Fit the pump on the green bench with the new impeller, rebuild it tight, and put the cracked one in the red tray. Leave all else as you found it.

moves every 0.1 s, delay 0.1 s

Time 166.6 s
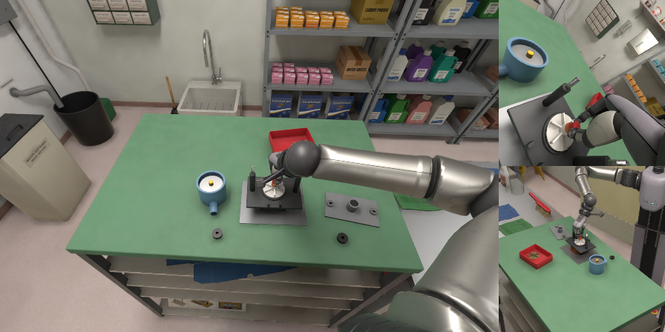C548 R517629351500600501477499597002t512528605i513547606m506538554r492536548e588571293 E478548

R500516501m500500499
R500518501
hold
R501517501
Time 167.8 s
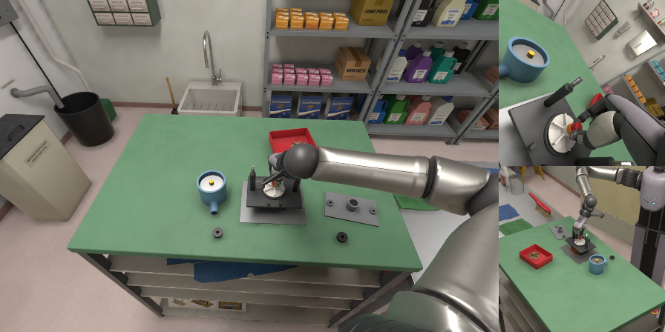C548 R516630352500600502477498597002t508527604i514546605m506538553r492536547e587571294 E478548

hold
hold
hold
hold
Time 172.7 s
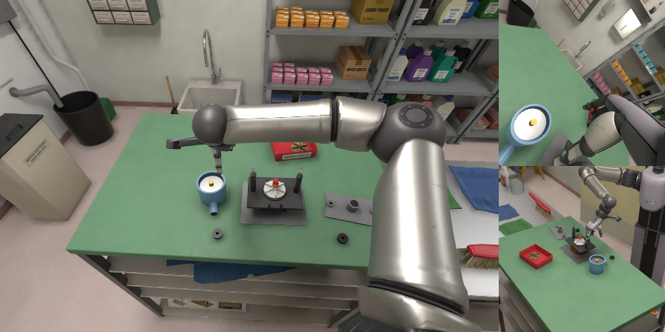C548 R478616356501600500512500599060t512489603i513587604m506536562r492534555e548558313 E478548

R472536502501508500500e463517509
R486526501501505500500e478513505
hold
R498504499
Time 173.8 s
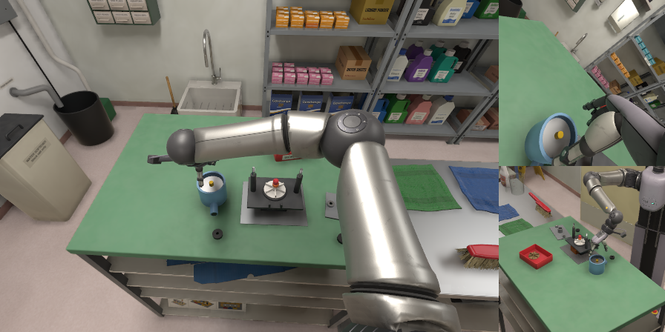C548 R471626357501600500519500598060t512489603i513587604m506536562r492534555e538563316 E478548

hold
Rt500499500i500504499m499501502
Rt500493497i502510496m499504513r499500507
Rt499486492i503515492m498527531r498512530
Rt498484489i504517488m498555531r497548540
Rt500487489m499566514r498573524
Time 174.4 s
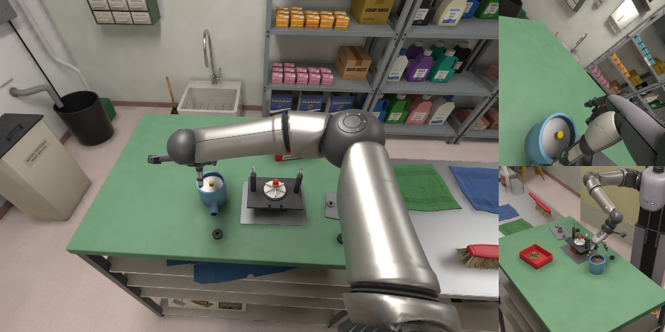C548 R471626357501600500519500598081t512477596i515602597m503561594r490546587e538563316 E478548

Rt500492493i502508493m500546499r500559504
Rm500522494
Rt501498498i501502498m500509495r501513493
Rt501501500i500498501m500501500r500503499
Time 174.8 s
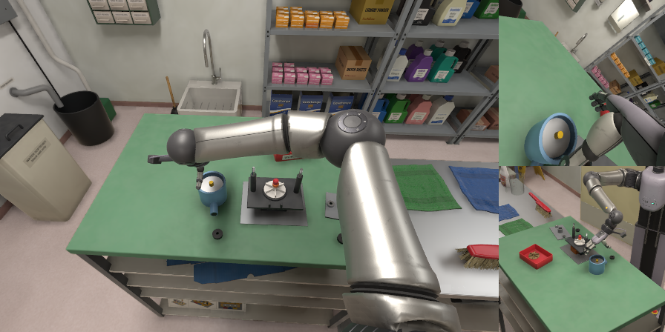C548 R471626357501600500519500598081t512469590i517609590m503607593r490604591e538563316 E478548

R500504498t501508506i500489508m500491507r500497503
R500511497t500511509i500489509m500490509r500490508
R501521496t500508507i501500500m501500500r500496503
R502527496t500497498i500502499m500501499r500498501
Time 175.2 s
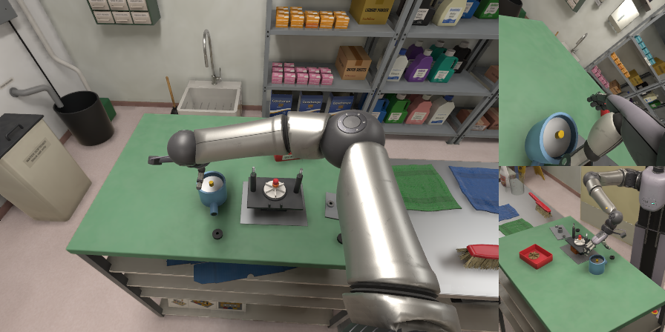C548 R471628357500600500519500598081t513477596i517600597m503601599r490602595e537564316 E478548

R502530497t500498498i500497502m500497502r500498502
R501530498t500500499i500495503
R500527498t500503502i500495503
R499523498e498513501
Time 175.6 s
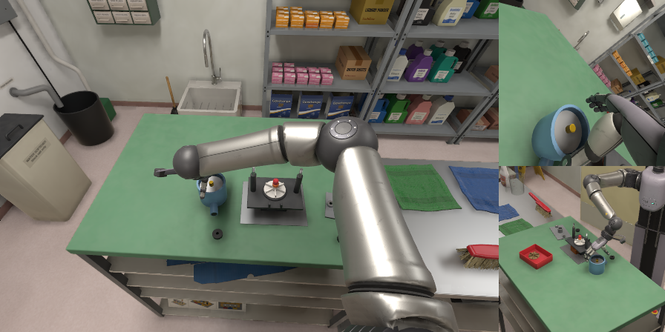C548 R471639356501600500519500598081t513476595i518599598m503599600r490600597e536568317 E478548

R499515498t500502502e499512501
R500508499t500503502e501506500
Rt500509504i500494503m500496501e502502500
Rt500498499i500501500m500500499
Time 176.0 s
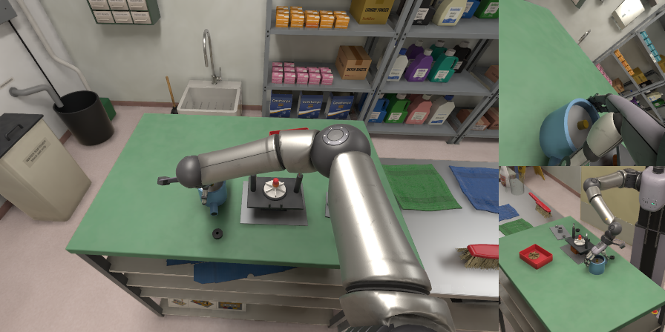C548 R471643356500600500519500598081t513480598i518597599m503598601r490599597e536570317 E478548

R499499499t500499499i500501499m500501499
Rt500498499
Rt500504502i500496503m500496503r500493504
Ri500498502m500496503
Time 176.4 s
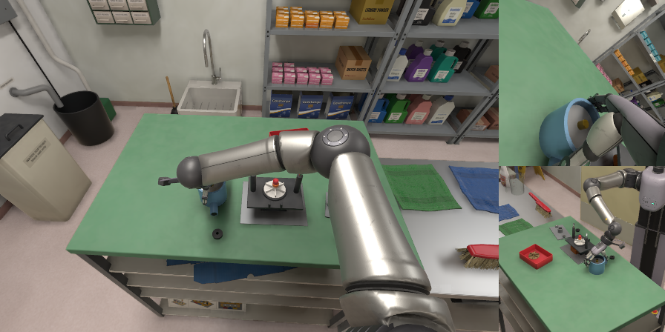C548 R471644356501600500519500598081t513481598i518597599m503598600r490599598e536571317 E478548

R499500499t500504502i500495503m500496503r500493503
Ri500493504m500495503r500493502
Rt500502501m500495502
Rt500497499i500499500m500494502r500496501
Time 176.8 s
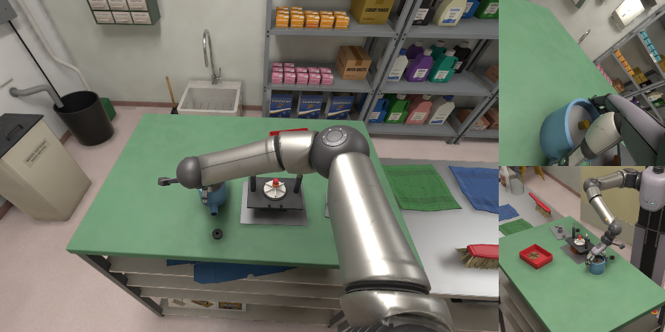C548 R471644356500600500519499598081t512485601i518592603m503592604r490589602e535571317 E478548

Rm500495501r500495500
Ri500501499m500495500
Rm500495500r499496500
Ri500502500m500495500r499495500
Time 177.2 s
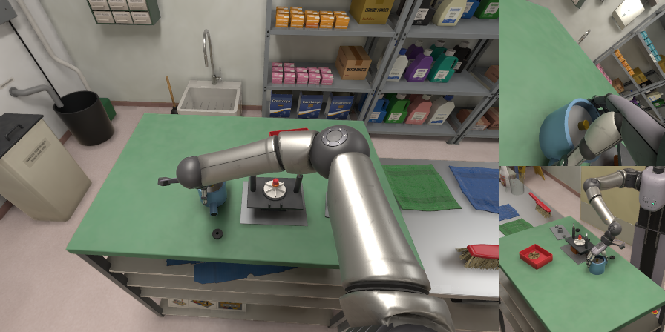C548 R471644356501600500519500598081t512482599i518592602m503585605r490584602e535571317 E478548

Ri500502499m500495500r500495500
Rt500507502i500498500m500499500r500502500
Rt500514504i500492502m500499500
Rt500520505i500491502m500497500
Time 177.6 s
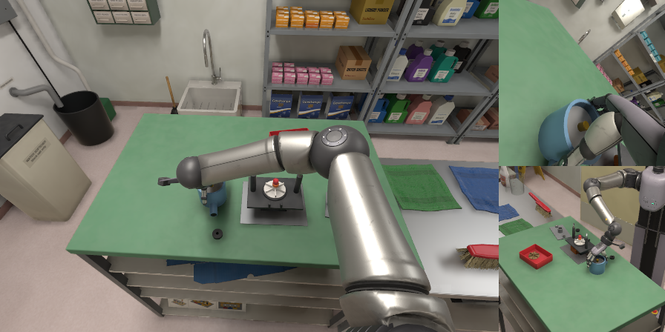C548 R471644356500600500519499598081t513484600i518593603m503583605r489581602e535571317 E478548

Rt500516504i500491502m500496500
Rt500513503i499492502m500495500
R500500500t499511503i499492502
Ri499492502
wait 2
R500491500
R500480499
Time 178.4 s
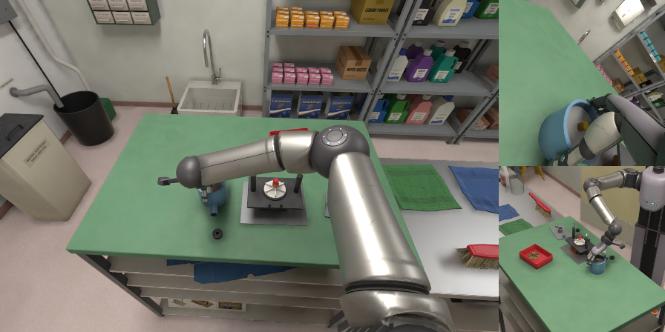C548 R471644356500600500519500598081t513488602i518593603m503582605r489583602e536571317 E478548

R501462499500501500500
R502448498500502500500
R506438497500503500500e514474495
R510434497500504500500t499511502i500491502
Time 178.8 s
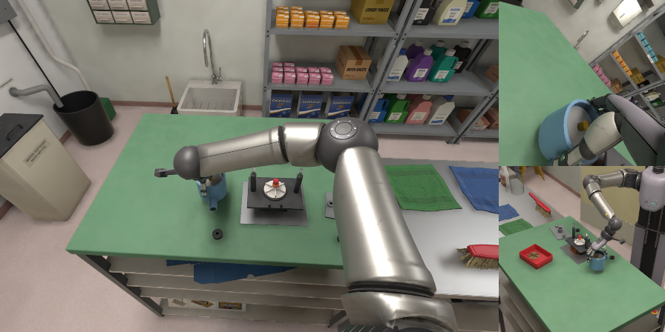C548 R472631356500600500520500598081t512488602i518593603m503583605r489583602e538563316 E478548

R516434496500504500500
R522436496500504500500
R531440494500503500500t499509502i499490503m500494501e531478488
R539446493500503500500
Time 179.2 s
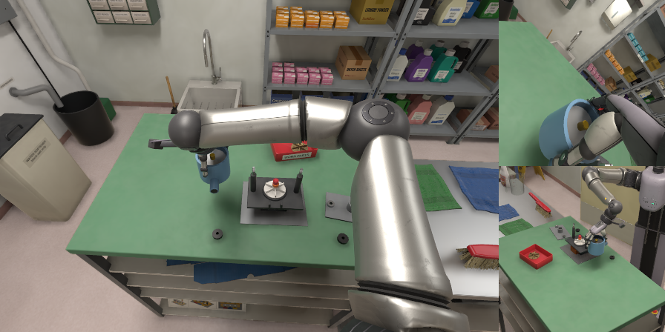C548 R478610355500600500525500597081t513490602i518593602m503583605r489583602e547554312 E478548

R548456492500504500500
R555468491500504500500
R561483490500504499500
R563496490500503499500e553514477
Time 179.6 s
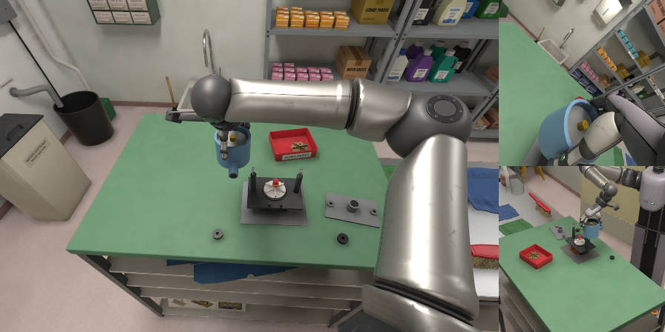C548 R494596353500600501529500596081t512489602i518593603m503583606r489583602e563552306 E478548

R558512490499503499500
R549525492499503500500
R532536494500503500500
R516542497500503500500
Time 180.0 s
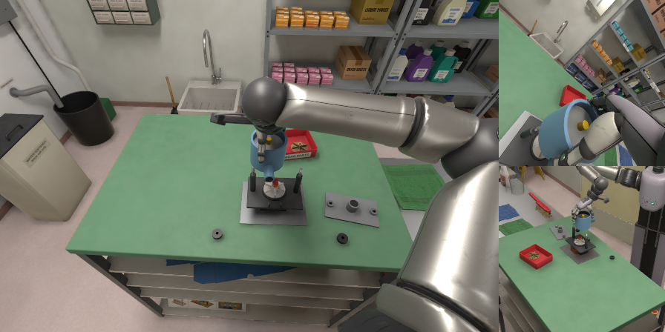C548 R513600350500600500532500595081t512489602i518593603m503583606r489583602e578559299 E478548

R504543498t499508502i499489503
R500540499500502499500
R499534499
R500527499
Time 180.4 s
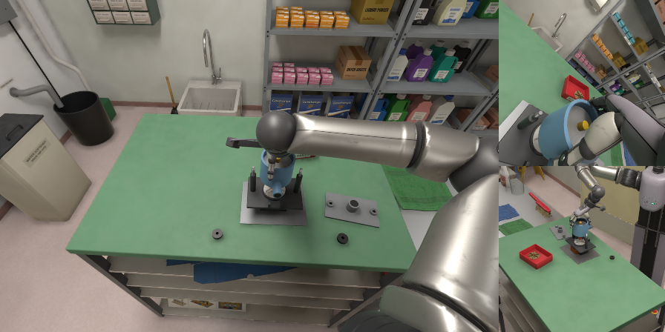C548 R516615350500600500535500594081t512488602i518593603m503583606r489583602e578563300 E478548

R499516499
hold
R499501499
hold
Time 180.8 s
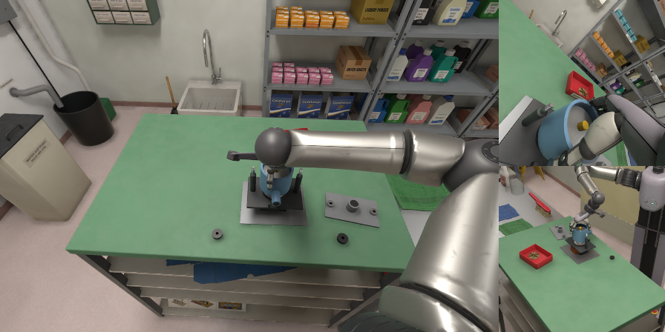C548 R516620350501600500535499594081t512488602i518593603m503583606r489583602e578564300 E478548

hold
R500504500
R500509501500499500500i499489503
R500513501e501508501
R499512500
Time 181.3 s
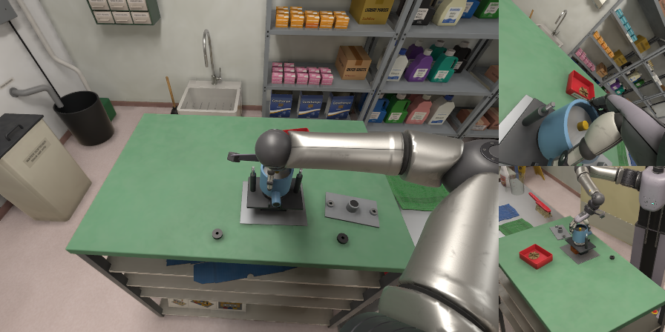C548 R516622350500600500535499594081t512488602i518593603m503583606r489583602e578565301 E478548

R499511499
R499510499i500488503
R499509499
R499508499
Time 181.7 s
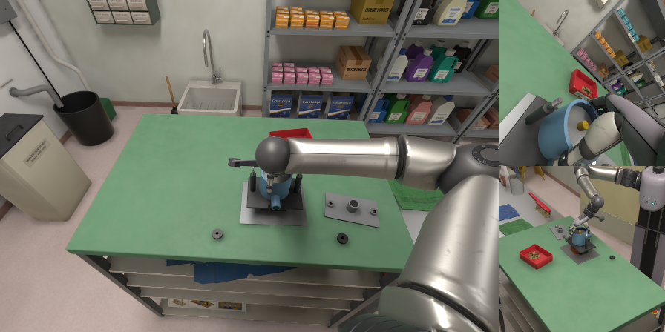C548 R516627350501600500534500594081t512488602i518593603m503583606r489583602e577567301 E478548

R499505499
hold
hold
Rt500507502i499494502m501496500
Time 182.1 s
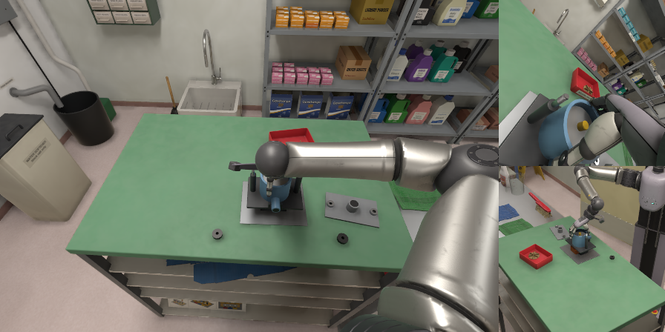C548 R516629350501600500534499594081t512486602i518594602m504583606r489584602e577567302 E478548

R500500499t500502501i500497501m500499500
Rt500499500i500501500m500501500r500501500
Rt500499499i500502499m500502500r500503500
Rt500498498i500503498m500503500r500504500
Rt499497498i500504497m500504500r500505500
Rt501491494i499511492m500517492r500517492
Rt500484486i499519483m500524486r500523485
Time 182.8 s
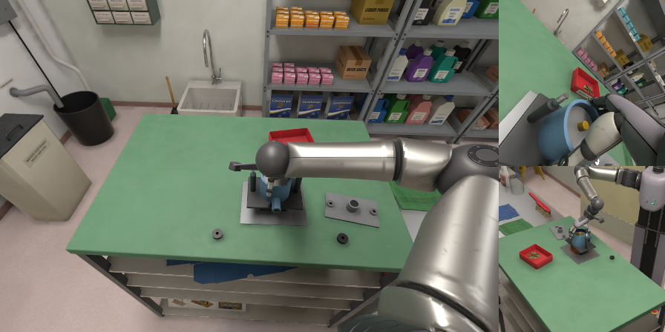C548 R516629350500600500534500594081t512482599i518596601m503588606r489589602e577567301 E478548

Rt498488489i500515486m500519487
Rt500495495i500506493m500510492
Rt500499498i500500499
Rt501500500
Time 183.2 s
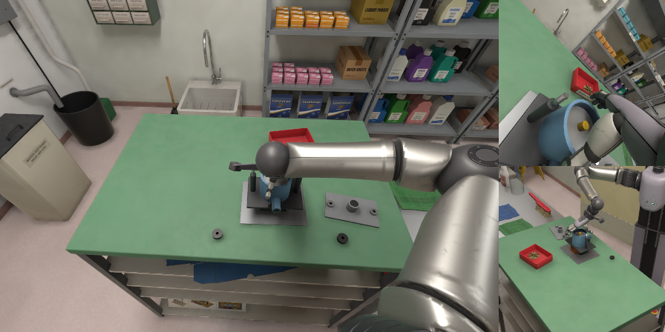C548 R516629350500600500534500594081t512469589i518611589m503610591r489611588e577567301 E478548

Ri500499501
hold
R499498499
R499491499
R499483499
R499474499
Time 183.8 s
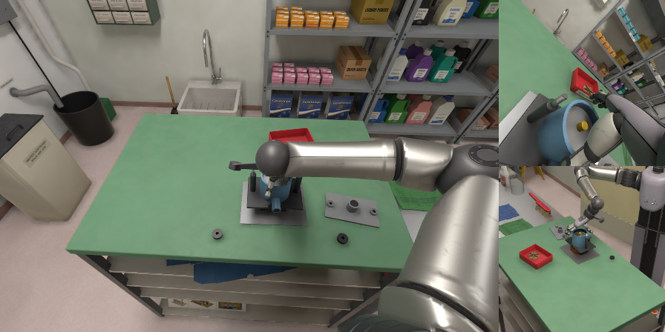C548 R516626350501600500534500594081t513469589i518610590m503610591r489611587e578566301 E478548

R500469499500499500500
R503462499500495500500
R508458498500489500500
R522458497500484500500
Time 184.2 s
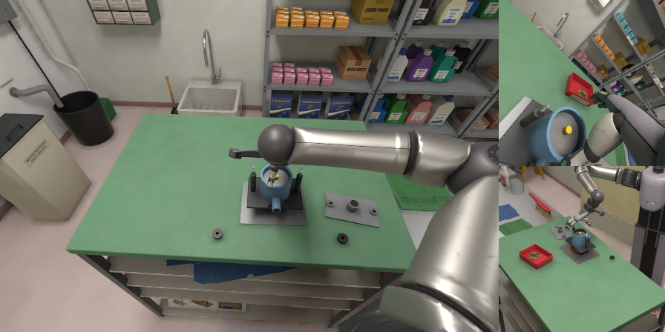C548 R518615350500600500529500596081t513469589i518610590m503610591r489611587e581564298 E478548

R536464495500481500500
R551479493500479500500
R559494491500479500500
R561509491500478500500
